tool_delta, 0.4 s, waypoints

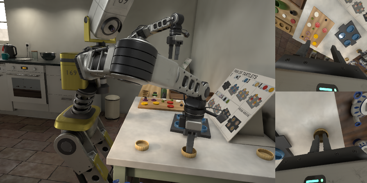R 198 334 542, 0 100 0, -27 0 -96, 13. L 211 50 1037, 0 100 0, 25 0 -97, 70. Base. Camera 362, 1 25 97, 100 -5 0

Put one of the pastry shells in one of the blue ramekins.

R500500509500500500510 L500500500500500500500
